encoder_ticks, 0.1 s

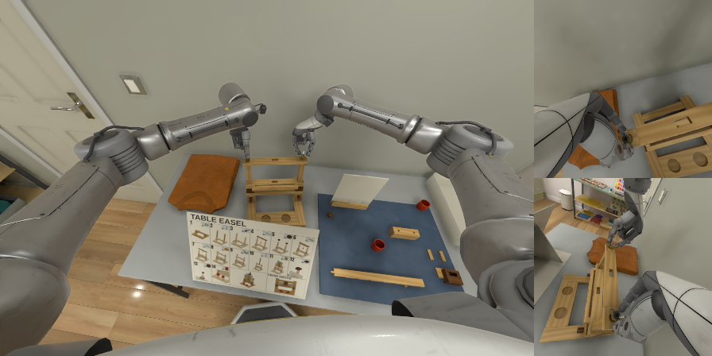R joints 58 50 -58 88 89 -66 -12, 676 -213 277, -26 -9 -96, 51 83 -21, 8, tips 16 33 135, 17 68 136, 7 46 75, -11 44 66. L joints 70 24 -67 77 67 -86 75, 684 10 276, -50 -11 -86, -84 -16 51, 9, tips 16 -33 134, 17 -68 135, 7 -47 80, -11 -43 71. Torso joints 883. Base. Camera 133 -10 825, 61 -6 -79, -11 -99 0
2707,2617,1392,3044,3059,1294,1912,8,16,33,135,17,68,136,7,46,75,-11,44,66,2839,2319,1284,2919,2805,1070,2905,9,16,-33,134,17,-68,135,7,-47,80,-11,-43,71,883,0,0,2048

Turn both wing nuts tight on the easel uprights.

2744,2590,1361,3012,3059,1230,1924,9,16,33,135,16,69,136,7,47,77,-11,43,71,2844,2334,1284,2914,2864,1160,2558,9,15,-33,134,17,-68,136,7,-47,80,-11,-43,71,882,0,0,2048
